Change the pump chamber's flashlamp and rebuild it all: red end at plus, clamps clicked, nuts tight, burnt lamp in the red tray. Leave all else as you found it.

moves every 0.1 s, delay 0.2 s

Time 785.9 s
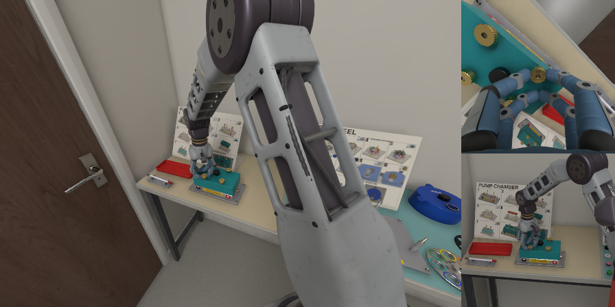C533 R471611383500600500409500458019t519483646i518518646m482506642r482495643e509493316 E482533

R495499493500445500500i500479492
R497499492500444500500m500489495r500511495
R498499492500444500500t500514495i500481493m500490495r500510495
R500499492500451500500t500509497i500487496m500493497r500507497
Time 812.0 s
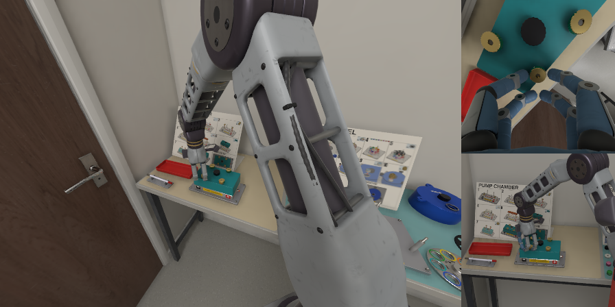C533 R468610378500600500528500404028t518478646i518522646m482509643r482491643e508491313 E482533

R503500508500557500500m500504503r500497503
R504500508500557500500t500504501i500496501m500498502r500501502
R505500507500557500500m500497501r500504501
R507500505500558501500t500504500i500495500r500503500
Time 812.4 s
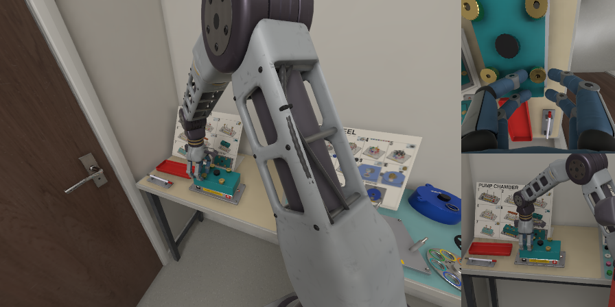C533 R468610381500600500463500407030t518477646i518523646m482519646r482481645e508492315 E482533

R508500503500554501500m500496499r500503499
R505500501500532500500t500508497i500488495m500488495r500512495
R501500500500506500500t500514494i500479491m500479491r500520491
R496500499500477500500t500517493i500475489m500478490r500522490
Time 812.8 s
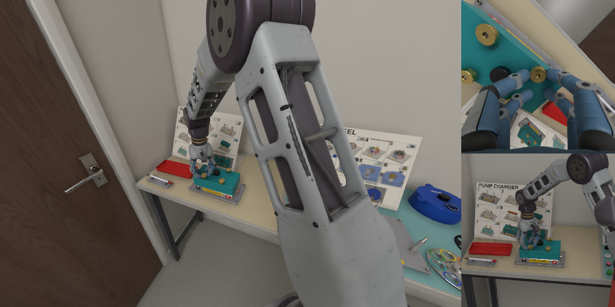C533 R471610383500600500406500467023t518481647i518520647m482517647r482484647e509492316 E482533

R493499497500455500500m500486493r500514493
R493499495500445499500r500513494
R494499494500443499500t500515494i500478491m500488494r500512495
R495499493500443500500t500514495i500479492m500489495r500511496
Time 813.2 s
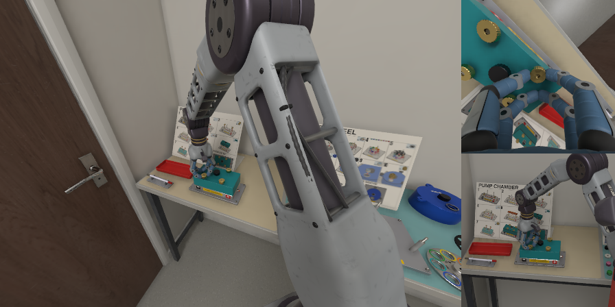C533 R470610383500600500412500452019t518482646i518517646m482505643r482494642e509493316 E482533

R497500492500443500500t500513495i500480492m500490496r500510496
R499500492500443500500i500481493m500491496r500509496
R500500492500447500500t501511496i500484494m500493497r500506497
R500499495500467500500t501509497i500486495m500495498r500504498
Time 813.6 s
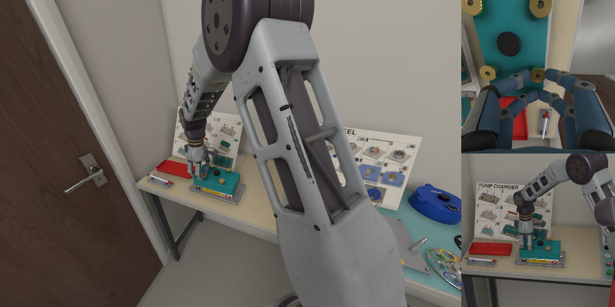C533 R468610380500600500479500402019t518482646i518518646m482506643r482494643e508492314 E482533

R500498498t500508497i500487495m500496498r500503498
R500497500i500488496m500497499r500502499
R500497500500500500500t500507497i500489496m500498499r500502499
hold
